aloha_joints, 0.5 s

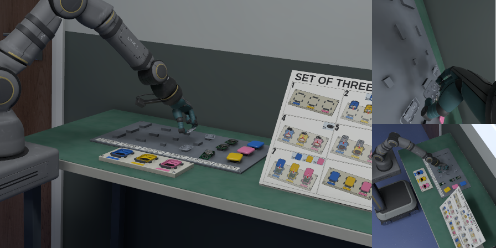R joints 36 31 5 102 -24 3 -17, 517 -286 42, -1 -43 -90, 100 -2 0, 25, tips 13 14 91, 13 65 91, 5 38 54. Torso joints 485. Base. Camera -993 -1041 503, 86 44 -25, 47 -88 6
[0.621, 0.545, 0.086, 1.786, -0.418, 0.052, -0.288, 0.31, 0.013, 0.014, 0.091, 0.013, 0.065, 0.091, 0.005, 0.038, 0.054, 0.485, 0.000, 0.000, 0.000]

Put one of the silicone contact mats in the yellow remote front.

[1.802, 0.545, 1.083, 2.118, -0.286, 0.216, -0.705, 0.12, 0.013, 0.016, 0.090, 0.014, 0.062, 0.090, 0.005, 0.038, 0.054, 0.485, 0.000, 0.000, 0.000]
